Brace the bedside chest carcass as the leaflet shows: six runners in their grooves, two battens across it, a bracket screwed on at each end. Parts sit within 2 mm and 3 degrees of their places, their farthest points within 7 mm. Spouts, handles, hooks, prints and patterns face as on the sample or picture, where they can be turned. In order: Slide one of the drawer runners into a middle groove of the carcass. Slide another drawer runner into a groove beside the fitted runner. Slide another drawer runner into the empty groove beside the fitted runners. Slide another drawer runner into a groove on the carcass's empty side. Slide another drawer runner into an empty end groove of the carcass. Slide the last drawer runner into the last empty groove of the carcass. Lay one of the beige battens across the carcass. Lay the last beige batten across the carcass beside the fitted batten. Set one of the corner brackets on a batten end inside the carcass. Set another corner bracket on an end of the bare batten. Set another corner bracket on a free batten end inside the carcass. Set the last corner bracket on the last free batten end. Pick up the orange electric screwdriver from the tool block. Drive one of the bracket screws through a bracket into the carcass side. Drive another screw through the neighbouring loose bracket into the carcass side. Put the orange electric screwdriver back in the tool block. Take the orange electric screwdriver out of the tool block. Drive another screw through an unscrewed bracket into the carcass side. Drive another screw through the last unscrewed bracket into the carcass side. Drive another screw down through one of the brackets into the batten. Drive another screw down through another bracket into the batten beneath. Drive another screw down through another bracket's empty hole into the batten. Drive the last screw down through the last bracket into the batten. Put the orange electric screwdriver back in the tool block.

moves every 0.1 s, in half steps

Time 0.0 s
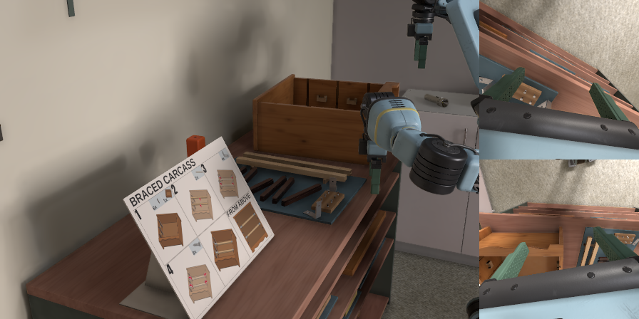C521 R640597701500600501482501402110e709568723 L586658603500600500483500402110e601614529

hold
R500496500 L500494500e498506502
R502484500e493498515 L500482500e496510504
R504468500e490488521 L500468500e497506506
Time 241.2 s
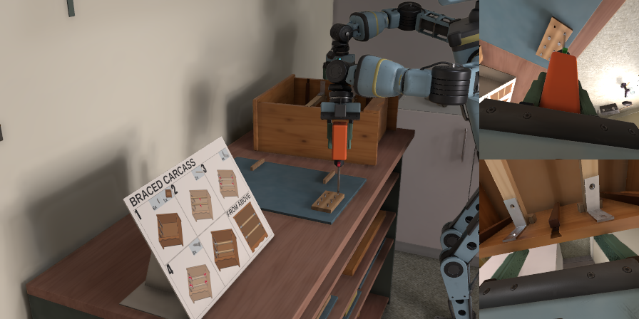C521 R600646831501600501408501540110e672580854 L569645638495593464598498482042e632592611

hold
hold
hold
hold
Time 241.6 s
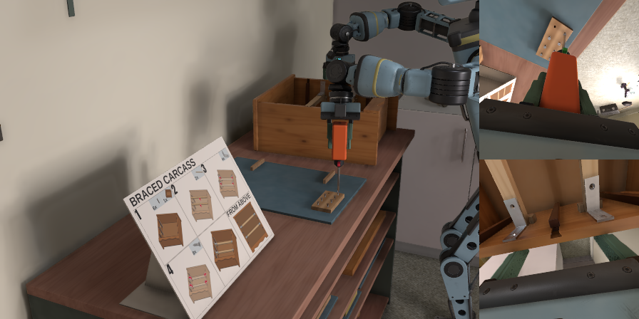C521 R600646831501600501408501540110e672580854 L569645638495593464598498482042e632592611

hold
L500496500
L500490500
L498478500
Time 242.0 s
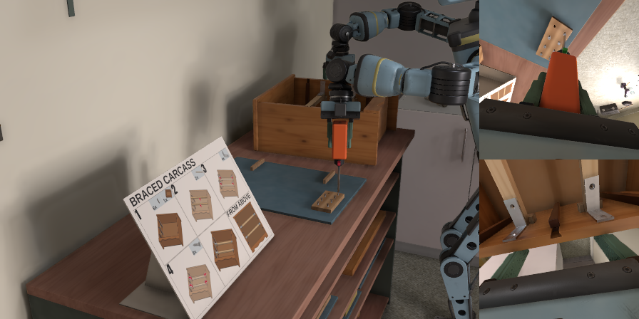C521 R600646831501600501408501540110e672580854 L569644638495593464598498482042e632592611

L498470500
L500464500
L500464498
L500478500
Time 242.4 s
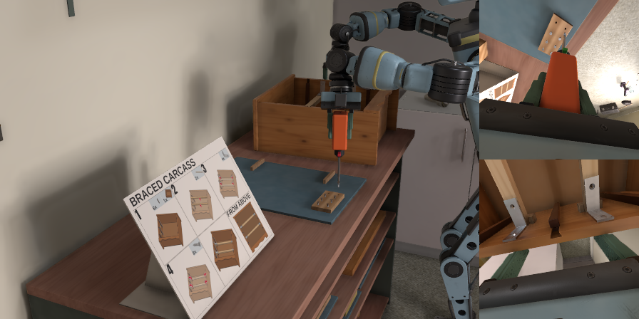C521 R600646831501600501408501540110e672580854 L569637638495593464598498482042e632591611

L500492500
hold
hold
R500494500 L503490512506500499500
R500486502 L509478527512500497500
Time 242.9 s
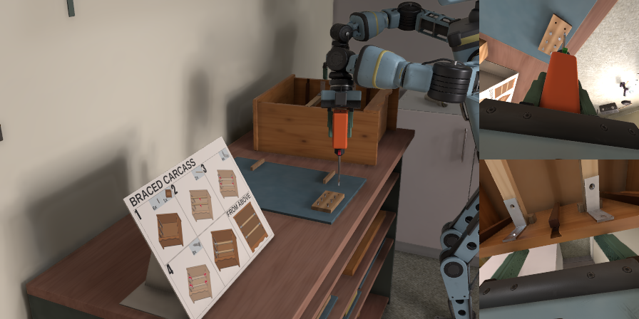C521 R600646831501600501408501540110e672580854 L569636639495594466598498482042e632590611

R501472506 L519460548522502494500
R499458508 L527442570531502491500
R489436509 L533426589541502488500
R480424506 L538418601545502486500e489472511
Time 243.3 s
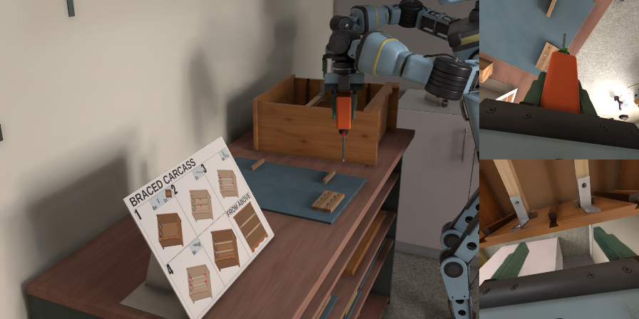C521 R599636833501600500409501541110e672577853 L574624653501599488598497480042e631587613

R476432502 L540416605547502486500e492472517
R478446500 L540418609549502485500e489478515
R486472501 L541436615551502485500e489488513
R492482501 L544446622551504487500e493494509
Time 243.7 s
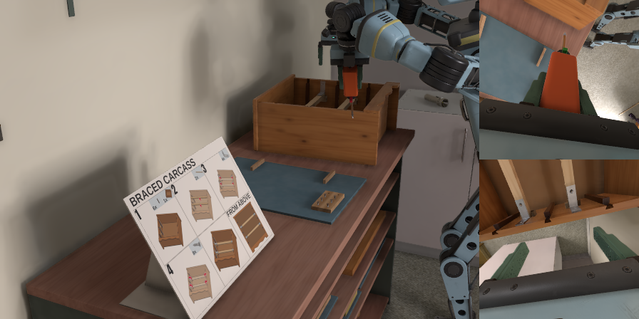C521 R595624833501600500409501541110e669572849 L583608677511596524597494477042e629583616

L548468626549502487500e493502507
L549482632549502487500e490510505
R500498500 L549486634551502489500e491514507
L549490634551502489500e489516507
